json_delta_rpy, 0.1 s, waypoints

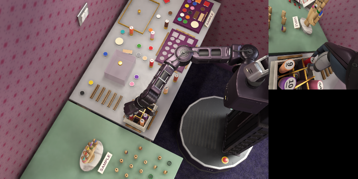R 573 187 77, 0 0 -100, 87 50 0, 11, tips 13 22 104, 13 54 106, 6 36 57, -8 34 50, -18 34 46. Base. Camera 474 688 1801, 6 -35 -94, -98 -21 2

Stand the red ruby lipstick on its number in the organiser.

{"arm": {"position": {"x": -0.1, "y": 0.2, "z": 0.3}, "rotation": {"roll": 0.0, "pitch": 0.4, "yaw": -0.2}, "thumb": {"thumb_x": 0.0, "thumb_y": -0.9, "thumb_z": 0.0}, "index": {"index_x": 0.0, "index_y": 1.0, "index_z": 0.0}, "middle": {"middle_x": -0.1, "middle_y": -0.1, "middle_z": 1.2}, "ring": {"ring_x": -0.1, "ring_y": -0.8, "ring_z": 0.5}, "little": {"little_x": 0.3, "little_y": 0.1, "little_z": 0.0}}, "base": {"forward": 0.2, "left": 0.0, "turn_left": 0.0}}
